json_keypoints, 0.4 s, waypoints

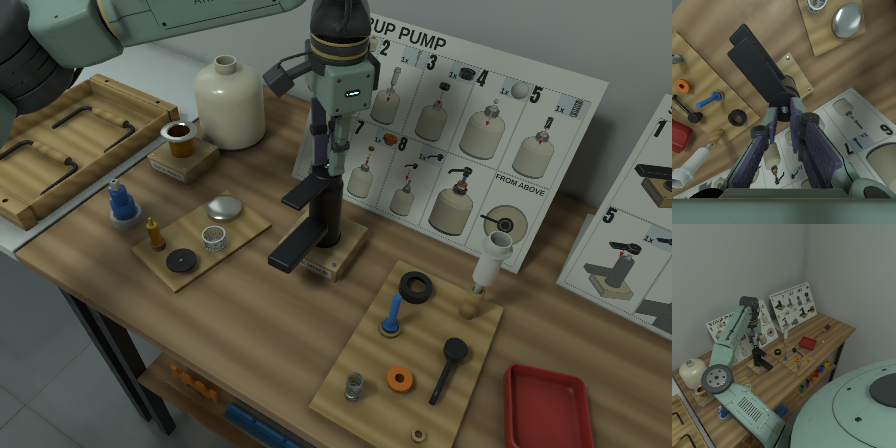R 786 -132 185, 0 0 -100, 49 87 0, 16. Camera 384 -428 589, 56 39 -73, 62 -78 5
{"arm": {"points": [786.4, -132.0, 305.2, 777.6, -148.0, 185.3, 795.0, -116.7, 185.2]}}

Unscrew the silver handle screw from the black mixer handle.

{"arm": {"points": [781.1, -135.6, 305.5, 763.5, -137.9, 185.5, 799.0, -133.3, 185.5]}}
